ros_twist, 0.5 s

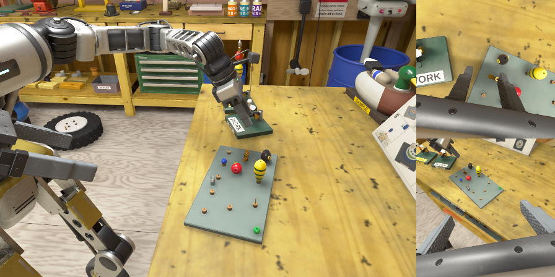R 378 -102 280, 51 64 -58, 84 -52 16, 110. L 518 333 125, 48 12 -87, 23 -97 0, 42. Base. Camera 654 -317 505, -30 77 -56, 94 35 -1

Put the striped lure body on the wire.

right_twist: {linear: {x: 0.000, y: 0.000, z: 0.000}, angular: {x: 0.00, y: 0.00, z: 0.00}}
right_gripper: {position: 0.110}
left_twist: {linear: {x: 0.095, y: -0.200, z: -0.025}, angular: {x: 0.00, y: -0.01, z: -0.59}}
left_gripper: {position: 0.042}
cmd_vel: {linear: {x: 0.000, y: 0.000}, angular: {z: 0.000}}
